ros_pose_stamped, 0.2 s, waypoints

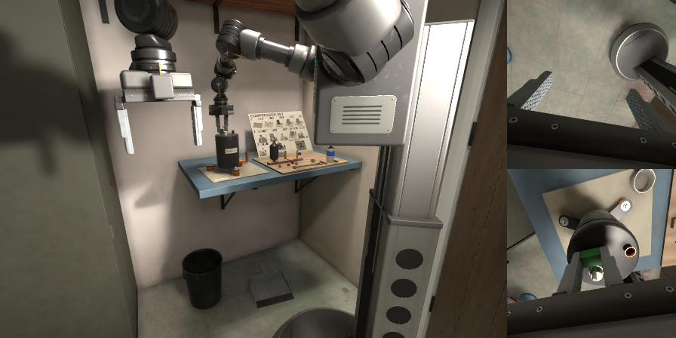R 558 -425 214, 0 0 -100, -76 -65 0, 26. L 401 301 283, 0 -1 -100, -73 -69 0, 110. Base. Camera 145 687 356, 22 -93 -28, -97 -22 -3
right_pose: {position: {x: 0.5577, y: -0.4253, z: 0.2142}, orientation: {x: -0.907, y: 0.421, z: -0.002, w: 0.000}}
right_gripper: {position: 0.0263}
left_pose: {position: {x: 0.4007, y: 0.3007, z: 0.2832}, orientation: {x: 0.918, y: -0.397, z: 0.002, w: 0.002}}
left_gripper: {position: 0.1100}
base: {forward: 0.0000, left: 0.0000, turn_left: 0.000}

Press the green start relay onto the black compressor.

right_pose: {position: {x: 0.5579, y: -0.4252, z: 0.2041}, orientation: {x: -0.907, y: 0.421, z: 0.000, w: 0.000}}
right_gripper: {position: 0.0000}
left_pose: {position: {x: 0.4016, y: 0.2997, z: 0.2833}, orientation: {x: 0.918, y: -0.397, z: 0.001, w: 0.002}}
